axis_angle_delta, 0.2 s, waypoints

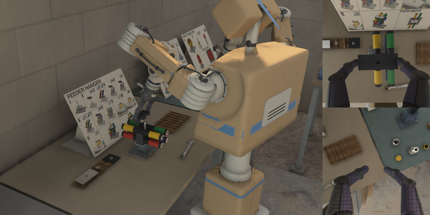R 387 -368 243, 34 -6 -94, -17 -99 0, 34, tips 0 -26 146, 0 25 146. L 410 145 187, 31 10 -95, 28 -96 -1, 86, tips 0 55 146, 0 -47 147. Base. Camera -615 1138 894, 61 -67 -43, -72 -69 4

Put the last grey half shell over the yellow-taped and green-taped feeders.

right position: 0.0 0.0 0.0; gripper: 3.4; thumb: 0.0 0.0 0.0; index: 0.0 -0.1 0.0
left position: 0.3 -2.3 -1.6; rotation: -0.81 -0.52 -0.26 0.4; gripper: 7.1; thumb: 0.0 -1.8 0.0; index: 0.0 2.7 -0.3
base: 0.0 0.0 0.0
